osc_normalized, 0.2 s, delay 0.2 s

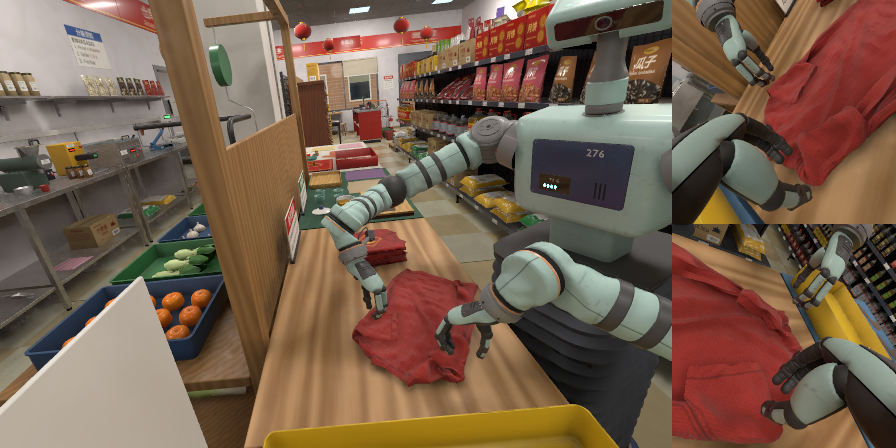R 542 -129 889, 1 -5 -100, -4 100 -5, 19, tips 13 24 104, 18 55 105, 3 55 105. L 472 63 891, -2 4 -100, -58 81 4, 35, tips 13 -15 105, 18 -63 105, 3 -64 105. Base. Camera 840 373 1333, -39 -84 -37, -89 45 -10

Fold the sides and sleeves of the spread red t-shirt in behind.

[0.002, 0.003, 0.001, 0.000, 0.000, 0.000, 0.53, 0.000, 0.000, 0.000, 0.000, 0.000, 0.000, 0.000, 0.000, 0.000, 0.000, 0.000, 0.000, 0.000, 0.000, 0.000, 0.11, 0.000, 0.000, 0.000, 0.000, 0.000, 0.000, 0.000, 0.000, 0.000, 0.000, 0.000, 0.000]
